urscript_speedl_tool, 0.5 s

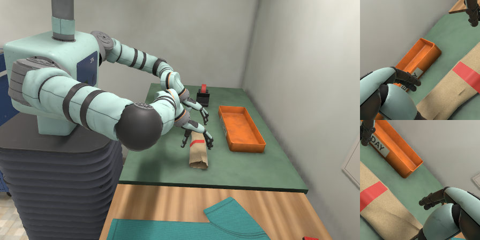R 87 469 662, 7 100 0, 100 -7 -3, 81, tips 13 -8 104, 18 86 105, 4 88 105. L 92 469 827, 8 100 0, -100 8 3, 78, tips 13 6 104, 18 -85 105, 3 -84 105. Base. Camera 1357, 3 49 87, 100 -6 0

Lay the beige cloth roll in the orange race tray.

speedl(in_tool([0.021, 0.028, 0.096, 0.07, -0.01, 0.04]), a=5) # right
rq_move(78) # right
set_thumb([0.000, 0.028, 0.004]) # right
set_index([-0.002, -0.019, 0.002]) # right
set_middle([-0.001, -0.017, 0.000]) # right
speedl(in_tool([0.004, -0.036, 0.098, -0.08, 0.00, 0.06]), a=5) # left
rq_move(10) # left
set_thumb([0.000, 0.000, 0.000]) # left
set_index([0.000, 0.000, 0.000]) # left
set_middle([0.000, 0.000, 0.000]) # left
set_base([0.000, 0.000, 0.000])
